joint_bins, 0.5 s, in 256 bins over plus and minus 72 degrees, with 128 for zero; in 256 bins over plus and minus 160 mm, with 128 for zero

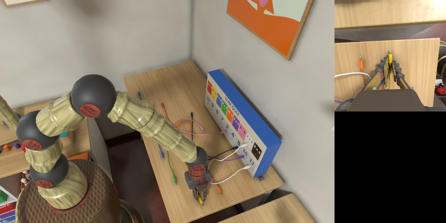R joints 27 16 32 97 -8 30 80, 513 -265 20, 4 -10 -99, -98 17 -5, 11. Torso joints 72. Camera 242 -584 989, 29 62 -72, 88 -48 -6

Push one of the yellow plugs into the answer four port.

122 119 125 133 131 135 111 0 128
